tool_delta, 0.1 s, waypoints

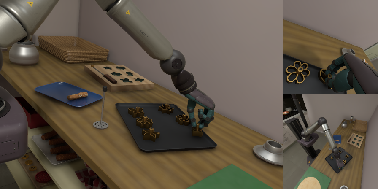R 245 369 807, 7 100 0, 99 -7 9, 5, tips 15 36 124, 24 56 125, 7 57 125, -10 40 62, -21 39 56. Base. Camera 412, 5 34 94, 99 -15 0

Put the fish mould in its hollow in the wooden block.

R514504460500500500495t501510497i499496498m500494498r500500497l501501499 B500501500
